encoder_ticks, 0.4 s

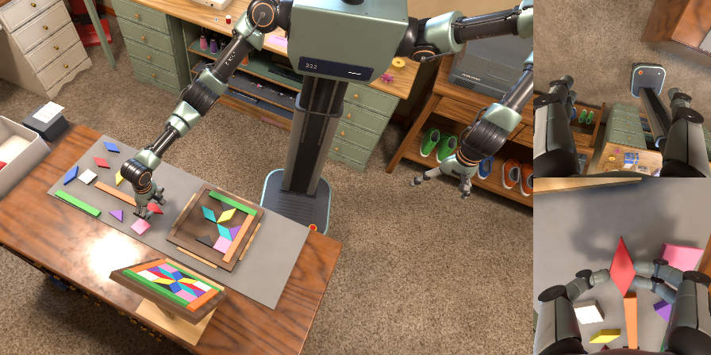R joints 32 32 42 27 -80 -6, 516 -542 932, -1 0 -100, 95 -30 -1, 28, tips 0 -24 130, 12 22 130, -12 22 131. L joints -23 136 122 -61 47 -60, 412 361 1226, 0 0 -100, 0 -100 0, 126, tips 0 75 145, 12 -74 147, -12 -74 147. Torso joints 916. Base. Camera 1034 -94 2084, -54 -5 -84, -18 98 6
2414,2411,2523,2354,1141,1976,28,0,-24,130,12,22,130,-12,22,131,1787,3595,3438,1353,2583,1369,126,0,75,145,12,-74,147,-12,-74,147,916,0,0,2048

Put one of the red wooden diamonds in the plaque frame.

2341,2407,2719,2368,1039,2033,13,0,-21,129,12,20,130,-12,19,130,1787,3594,3437,1353,2583,1369,126,0,75,145,12,-74,147,-12,-74,147,916,0,0,2048
